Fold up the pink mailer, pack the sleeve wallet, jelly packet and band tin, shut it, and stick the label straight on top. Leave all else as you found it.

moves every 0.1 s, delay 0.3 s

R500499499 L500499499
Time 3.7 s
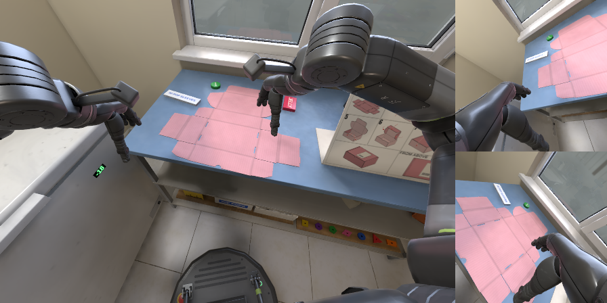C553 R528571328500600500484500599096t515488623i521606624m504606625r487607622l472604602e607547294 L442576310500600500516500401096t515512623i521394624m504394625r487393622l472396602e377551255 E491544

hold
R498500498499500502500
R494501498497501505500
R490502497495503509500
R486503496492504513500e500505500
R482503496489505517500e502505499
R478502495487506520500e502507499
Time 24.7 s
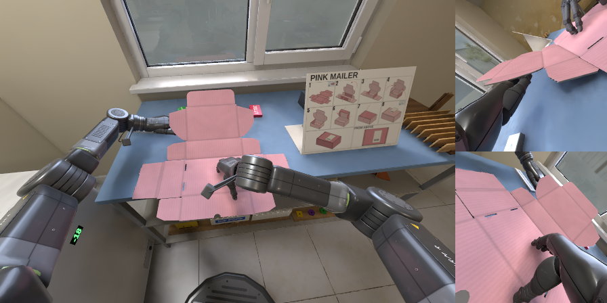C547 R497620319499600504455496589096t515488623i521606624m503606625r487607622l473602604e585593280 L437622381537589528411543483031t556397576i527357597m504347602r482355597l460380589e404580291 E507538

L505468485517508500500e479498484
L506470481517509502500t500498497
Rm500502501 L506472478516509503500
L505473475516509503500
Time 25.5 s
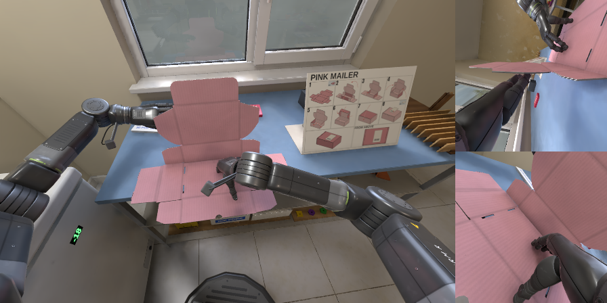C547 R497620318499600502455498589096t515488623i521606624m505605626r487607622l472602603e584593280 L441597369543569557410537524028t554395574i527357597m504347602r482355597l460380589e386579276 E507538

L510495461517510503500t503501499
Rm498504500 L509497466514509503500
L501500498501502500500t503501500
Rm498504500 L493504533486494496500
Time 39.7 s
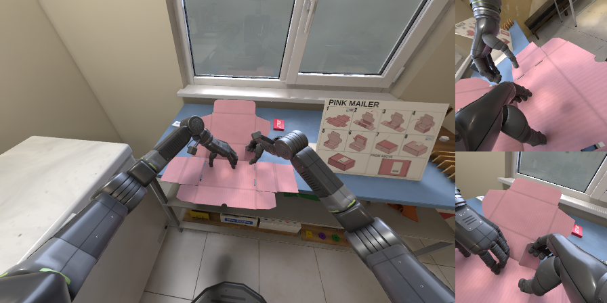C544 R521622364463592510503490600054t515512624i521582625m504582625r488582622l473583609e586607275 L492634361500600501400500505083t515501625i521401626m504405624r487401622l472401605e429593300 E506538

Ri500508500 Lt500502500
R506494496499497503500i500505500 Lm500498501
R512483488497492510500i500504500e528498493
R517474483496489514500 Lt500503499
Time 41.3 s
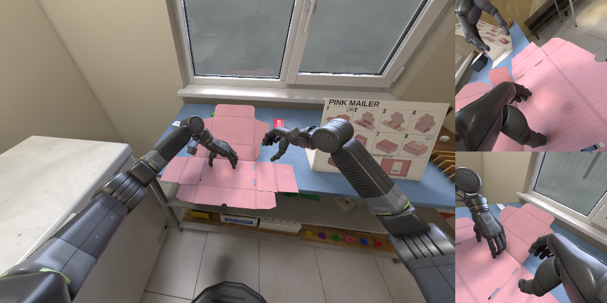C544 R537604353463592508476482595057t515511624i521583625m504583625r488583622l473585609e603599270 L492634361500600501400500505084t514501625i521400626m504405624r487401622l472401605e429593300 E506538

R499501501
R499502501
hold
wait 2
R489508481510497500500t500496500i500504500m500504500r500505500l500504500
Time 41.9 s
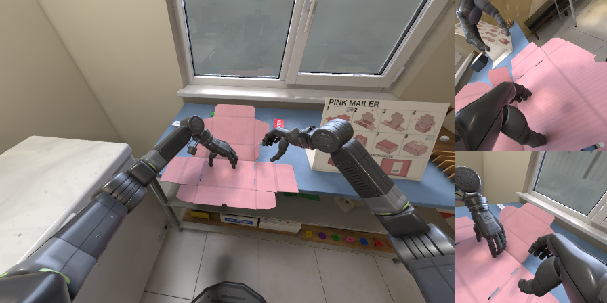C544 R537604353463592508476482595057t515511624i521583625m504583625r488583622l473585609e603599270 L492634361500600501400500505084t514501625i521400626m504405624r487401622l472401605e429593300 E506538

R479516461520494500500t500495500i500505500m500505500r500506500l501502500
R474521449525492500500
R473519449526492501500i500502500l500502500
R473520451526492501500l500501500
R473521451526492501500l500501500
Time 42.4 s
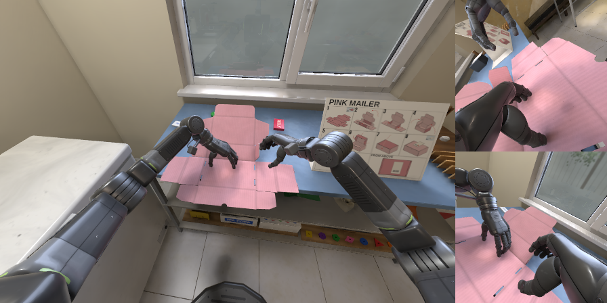C544 R535607348462591515474474593061t515509624i521585625m504585625r488586622l472588609e606605261 L492634361500600501400500505084t515501625i521400626m505405624r487401622l472401605e429593300 E506538

R473523453526492501500l500501500
R473525458524493501500
R469532469517498501500
R467537484509503501500
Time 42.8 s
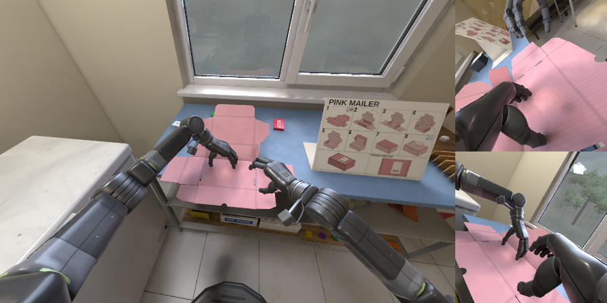C544 R523615326457578546464438570067t515506624i521588625m504588625r488589622l473589609e607618237 L492634361500600501400500505084t514501625i521400626m504405624r487401622l472401605e429593300 E506538

R466540496503506501500
R469538505501506501500
R474525518501504501500
R482509527
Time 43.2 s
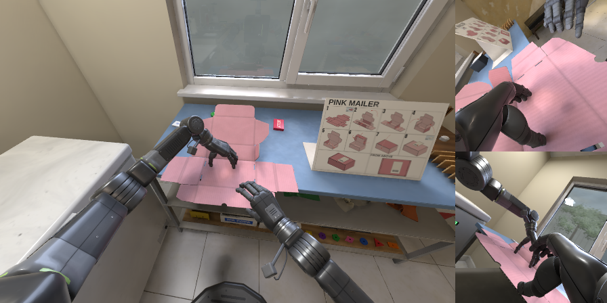C544 R511627313455563563463422551067t515506624i521588625m504588625r488589622l473590609e593629215 L491634361500600502400500505084t514501625i521400626m504405624r487401622l472401605e429594300 E506538

R491488523
R498474512t500503500i500496500m500497500r500498500l500498500
R501466506t500505500i500494500m500495500r500496500l500495500
R503466508t500501500i500492500m500493500r500493500l500493500
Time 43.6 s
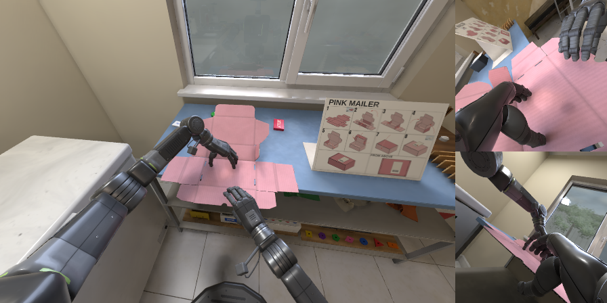C544 R500637319458561567467421551067t515506624i521588625m504588625r488589622l473590609e576636213 L492634361500600502400500505084t514501625i521400626m504405624r487401622l472401605e429593300 E506538

R504467514t499500500m500490500r500489500
R506471520i500493500m500493500r500488500l499493500
R511481526t498502500i500490500m500491500r500489500l499490500
R517490530t497503500i500495500m500495500r500494500l500495500
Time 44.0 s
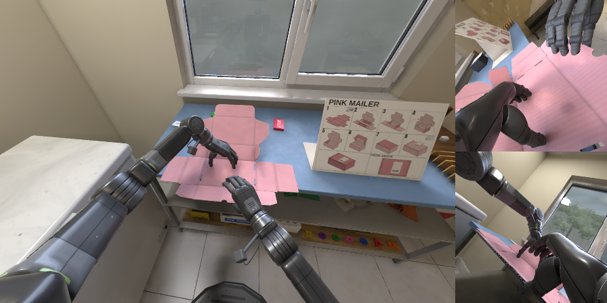C544 R500625323458561567467421552062t516506624i521582625m504583625r488585622l473585609e577636221 L492634361500600502400500505084t514501625i521400626m504405624r487401622l472401605e429593300 E506538

R521498532498501499500t496503500i500495500m500495500l500495500
R522502532497501498500t495509501i500499500m500500499r500497500l500496500
R522508532496500497500t495524500i500492499m500498499l500496500
R520513530496500496500t495528499i500491498m500497499
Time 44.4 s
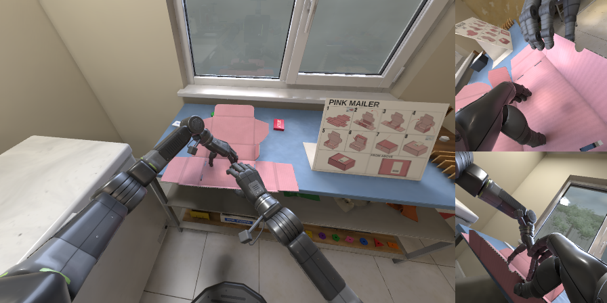C544 R504617331457561567467421552056t521501624i521572625m504573625r488571622l472575609e581633233 L492634361500600502400500505083t514500625i521400625m503404624r487401622l472401605e429593300 E506538

R514510520t494523497i500491498m500494499r500501500l500501500
R507503507t494518496i500494498m500494499r500502500
R506491490499500498500t496503499i500503501m500501501r500506500l500505501
R511482476497500498500t496488502i500516503m500513502r500511500l501508501
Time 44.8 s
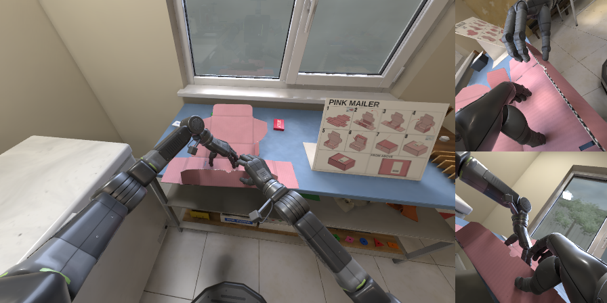C544 R511619343459566563465425556037t523515625i521565624m504570624r488569622l472571609e589628243 L492634362500600502400500504083t514500625i521400626m502403624r487401622l472401605e429593300 E506538

R516489465497500498500t496479502i500523502m500519501r500513500l501513500
R518503463t497480501i500519500m500515500r500511500
R512508475t498486500i500510500l500507499
R504504490t499495500
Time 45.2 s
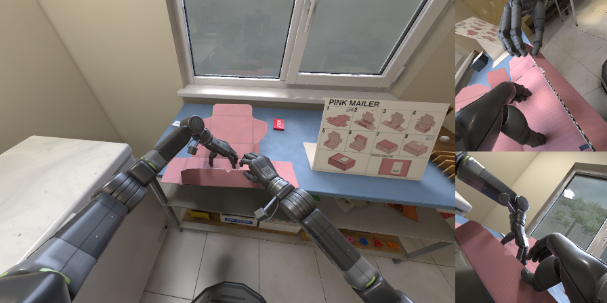C544 R515615340461568562464427558027t518526623i521567625m504570625r488575622l472577610e593626242 L492634361500600502400500505083t514500625i521400626m502404624r487401622l472401605e429593300 E506538

Rt500501500
hold
hold
hold
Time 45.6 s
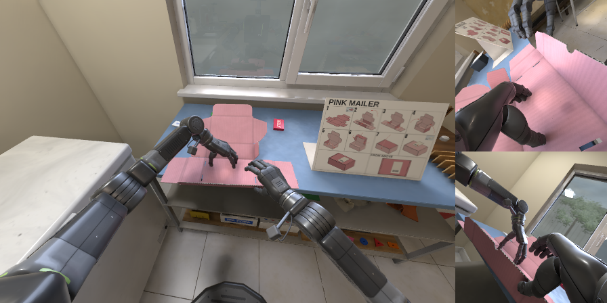C544 R520616329461569561463428558064t515506624i521586626m504585625r488586622l473588609e599625232 L491634362500600502400500504084t514500625i521400626m502404624r487401622l472401605e429593300 E506538

R512507498500493500500
R524514495500485500500
R531515494500484500500
R529514495500485500500
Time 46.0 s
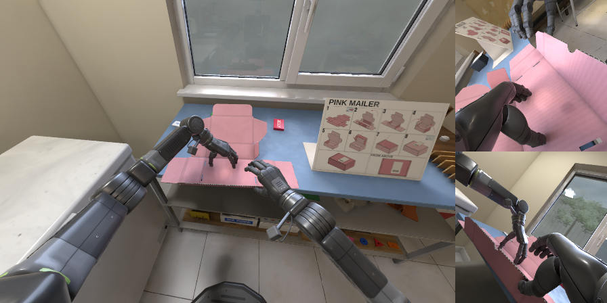C544 R520616329461569561463428558062t515508624i521586626m504585625r488586622l473588609e599625232 L492634361500600502400500504083t514500625i521400626m502404624r487401622l472401605e429593300 E506538

R523508501499488500500
R517497515498491499500
R509488524498493498500e511449538
R500485529498492498500e502455541
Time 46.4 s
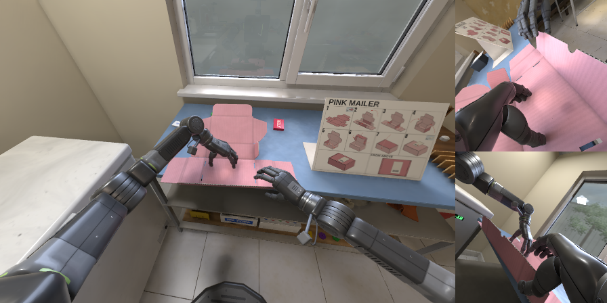C544 R531623326449569551450428548062t515508624i521586626m504585625r488586622l473588609e621603236 L491634362500600502400500504084t514501625i521400626m502404624r487401622l472401605e428593300 E506538

R492485528498490498500e494459544
R483487526497487497500i500496499m500495500r500495500l500495500e487461546
R473489522497483495500e478460550
R467494514496480495500t500502500i500495500m500495500r500495500l500496500e471461550
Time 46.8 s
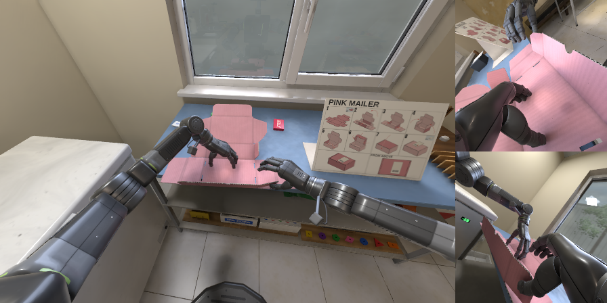C544 R534619335444571543444430544064t516507624i521586626m504585625r488586622l473588609e627582250 L491634362500600502400500504084t514501625i521400626m502404624r487401622l472401605e429593300 E506538

R467499505495478495500i500495500m500495500r500495500l500495500
R469503498493477495500i500490500m500491500r500490500l500491500
R471505493492477496500t500506500i500499500m500500501r500495500l500495500
R474510488489478496500t500509500i500499500m500502500
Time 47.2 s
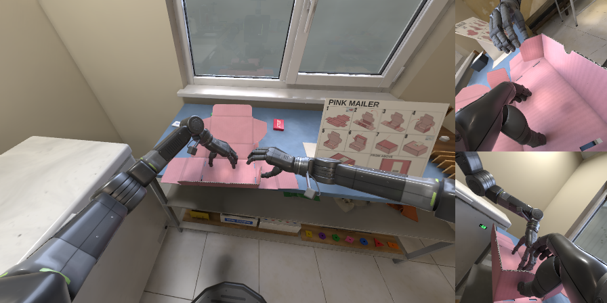C544 R523616342440576525431435531059t515506624i521581625m504580625r488581622l473583609e618566270 L491634361500600502400500505084t514501625i521400626m502404624r487401622l472401605e429593300 E506538

R477516481486479494500t501513500i500498500m500500499r500498499l500498500
R483515482488484495500t501512500i500495500m500497499l500497500
R491508490t501510499i500494499m500495499r500496500l500496500
R501496502501501500500i500497499m500497500r500498500l500498500
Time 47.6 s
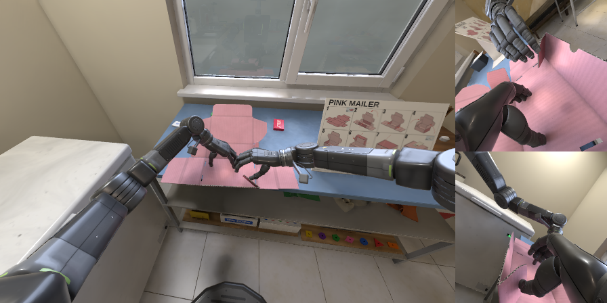C544 R512619337442581495419443515050t514512624i521576625m504578625r488574622l473576609e603558285 L492634361500600502400500505084t514501625i521400626m503404624r487401622l472401605e429593300 E506538

R508483513508507503500t500499500i500502500m500501500r500502500l500502500
R514477518511512505500t500492501i500508501m500506501r500509500l500508500
R519479516511515506500t500485501i500515501m500512501r500514500l500512500
R523484511509516507500r500512500l501509500
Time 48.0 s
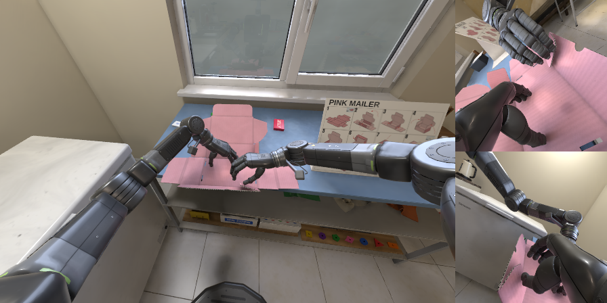C544 R510621334445582486417446511033t515523623i521570624m504573624r488571621l473573609e596557289 L492634361500600502400500505084t514500625i521400626m503404624r487401622l472401605e429593300 E506538

R526489506508516507500m500506500
R528493501507517507500t500499500i501500500m500501500r500501500l500502500
R529496496506517508500t500497500i500503500m500504500r500503500l500503500
R530500490506517508500m500503500l500502500
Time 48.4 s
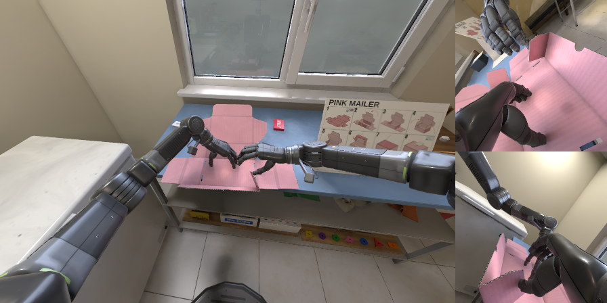C544 R518613341437577510425437519060t515509624i521585625m504584625r488585622l473585609e608558281 L492634361500600502400500505084t514501625i521400626m503404624r487401622l472401605e429593300 E506538

R532504485505517509500
R526505486504513507500l500502500
R514503492
Rl500502500
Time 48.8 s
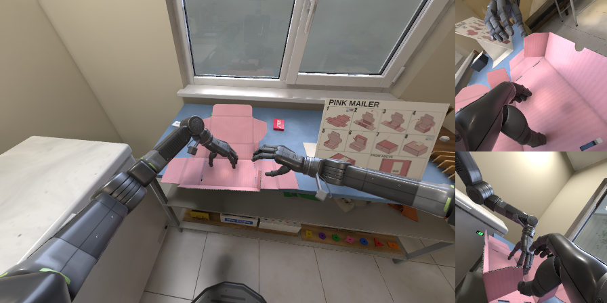C544 R529611340434569530437428529065t515507624i521587625m504587625r488588622l473588609e621567266 L492634361500600502400500505084t514501625i521400626m503404624r487401622l472401605e429593300 E506538

Rl500501500
hold
hold
hold
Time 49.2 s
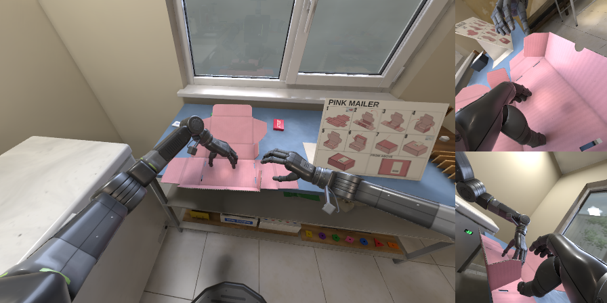C544 R536612337434564540445423533067t515506624i521588625m504588625r488588621l473590609e627573256 L491634362500600502400500505084t514501625i521400626m502404624r487401622l472401605e429593300 E506538

hold
R498499500
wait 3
R509492503496504498500t500497500i500503500m500503500r500503500l500503499 L495510498
R519485507491508495500 L495506498
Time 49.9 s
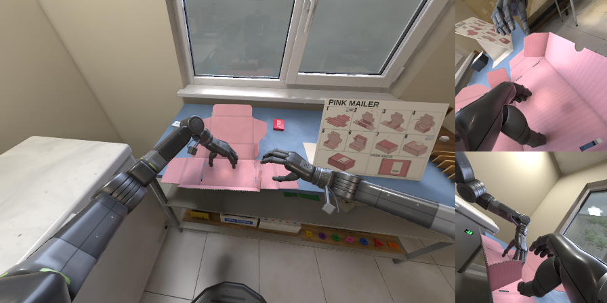C544 R536612337434564540445423533067t515506624i521588625m504588625r488588621l473590609e627573256 L491634362500600502400500505084t514501625i521400626m502404624r487401622l472401605e429593300 E506538

R523486515486513490500i500502500 L495501497
R520493522481517487500 L497497497
R518496526478520486500 L498497497
R516498525479520486500 Lt501502500i500502500
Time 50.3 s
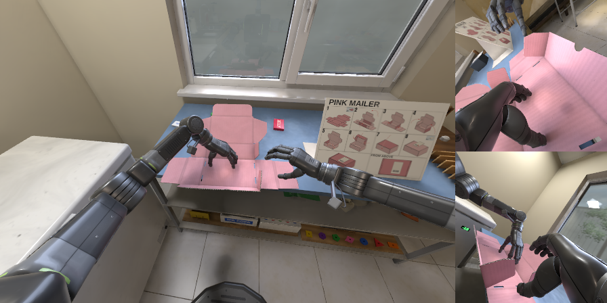C544 R541609338440570539444429543072t515503624i521591625m504590625r487591622l473593608e628569254 L491634361500600501400500505086t514502625i521400625m503402624r487401622l472401605e429593299 E506538

R511498517486515489500
R505498507494507494500 Li500501500
hold
L500498499
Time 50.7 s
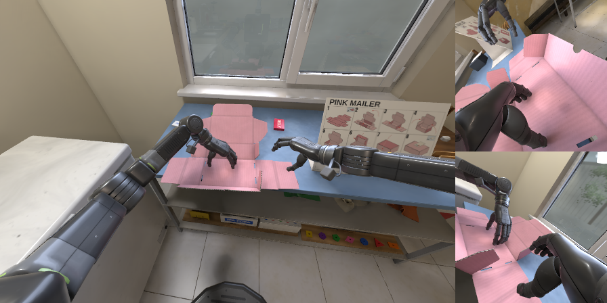C544 R550609348465589528449456574072t515503624i521591625m504591625r487591621l473593608e624546261 L491634360499600500400499505088t515504624i521401626m504402625r487401622l472401605e428593299 E506538

hold
hold
R499499499 L499499499
hold
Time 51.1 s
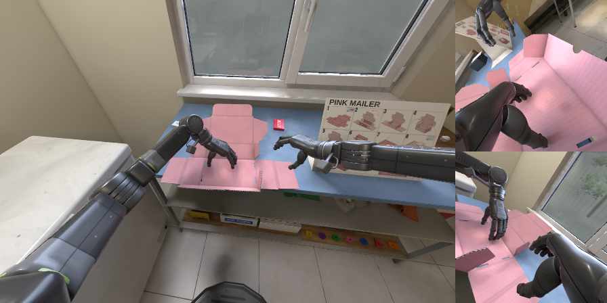C544 R551609349468591527450460577072t515503624i521591625m504591625r487591621l473593608e621539263 L490633360499600500400499505088t515505624i521402626m504402625r487401622l472401605e428593299 E506538

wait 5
Re500501501
Re501501501
Re501501501
Re501501501
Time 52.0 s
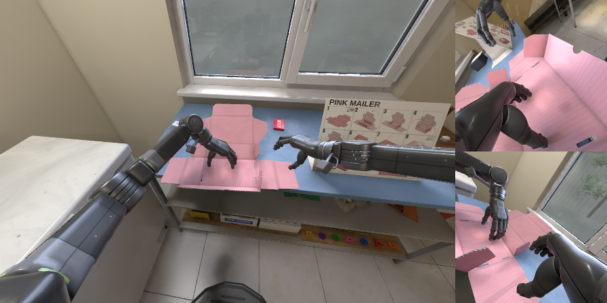C544 R551609349468591527450460577072t515503624i521591625m504591625r487591621l473593608e622539263 L491633360499600500400499505088t515505624i521402626m504402625r487401622l472401605e428593299 E506538

Re501503501
Re507519496 Le500501501
Re509525494 Le500498501
R499499498e509529493
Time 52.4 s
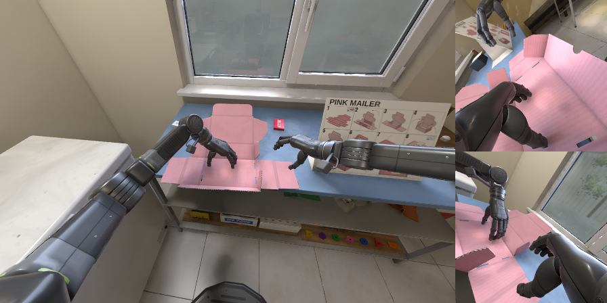C544 R551608348468591527450460577072t515503624i521591625m504591625r487591621l473593608e622539263 L491633360499600500400499505088t515505624i521402626m504402625r487401622l472401605e428593299 E506538

Re506527495
Re505526495
Re504526495
Re503526495
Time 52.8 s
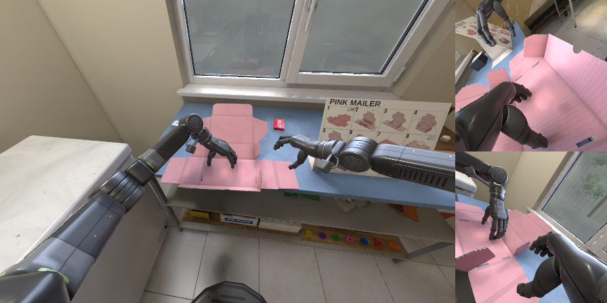C544 R551608348468591526450460577072t515503624i521591625m504591625r487591621l473593608e625547261 L490633360499600500400499505088t515505624i521402626m504402625r487401622l472401605e428593299 E506538

Re502525495
Re501525496
Re499525497
Re498525497
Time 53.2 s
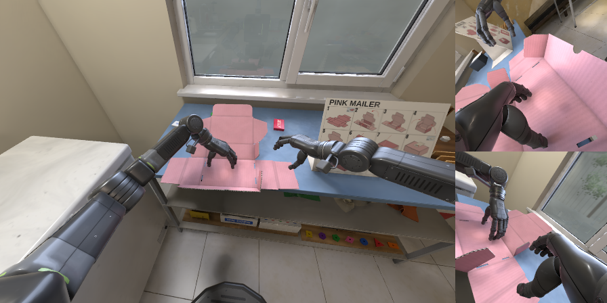C544 R551609349468591527450460577072t515503624i521591625m504591625r487591621l473593608e627558258 L491633360499600500400499505088t515505624i521402626m504402625r487401622l472401605e428593299 E506538

Re497525497
Re496526497
Re495526497
Re494526497
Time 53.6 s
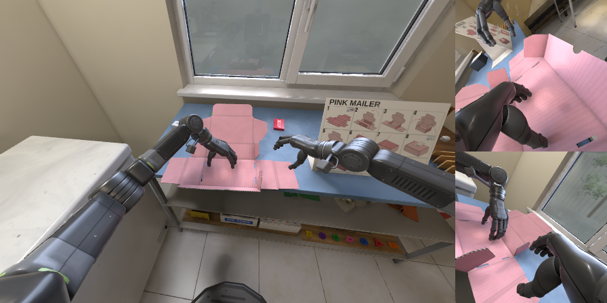C544 R551609349468591527450460577072t515503624i521591625m504591625r487591621l473593608e627568257 L490633360499600500400499505088t515505624i521402626m504402625r487401622l472401605e428593299 E506538

Re492527498
R500499501499501499500e490526500
R505499509492507495500e488512513 L498499499
R511500518485514489500 L498500500
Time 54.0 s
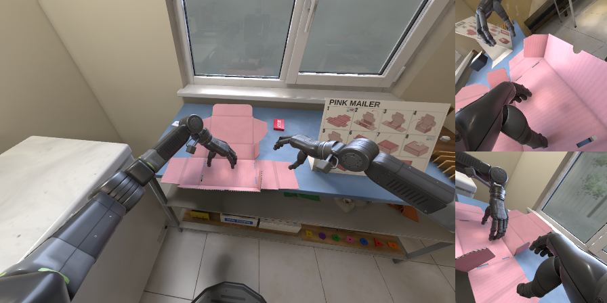C544 R551609349468591527450460577072t515503624i521591625m504591625r487591621l473593608e625579255 L490633360499600500400499505088t515505624i521402626m504402625r487401622l472401605e428593299 E506538

R514501525480519486500
R515503527479520485500
R514508525479520485500
R512515521480519486500
